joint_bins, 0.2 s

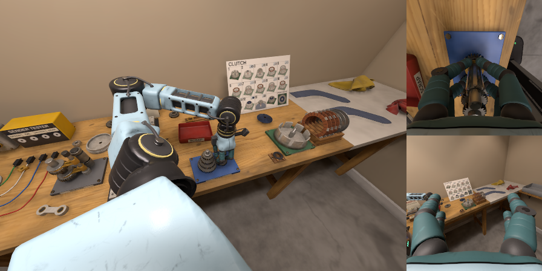R joints 17 58 58 119 -59 86 -92, 335 -338 1349, 67 74 -7, 73 -68 -9, 112, tips 19 -66 131, 19 66 131, -19 66 131, -19 -66 131. L joints 52 91 -56 137 -93 86 -58, 324 309 940, -1 0 -100, -25 -97 0, 5, tips 20 10 131, 19 -11 131, -19 -11 131, -19 13 131. Torso joints 693. Base. Head 59 46. Camera 93 69 1395, 36 60 -72, 86 -51 0

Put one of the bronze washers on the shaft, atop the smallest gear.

128 128 128 128 128 128 128 255 128 128 128 128 128 128 128 128 128 128 128 128 126 128 126 128 126 126 128 0 128 128 128 128 128 128 128 128 128 128 128 128 128 128 128 128 128 128
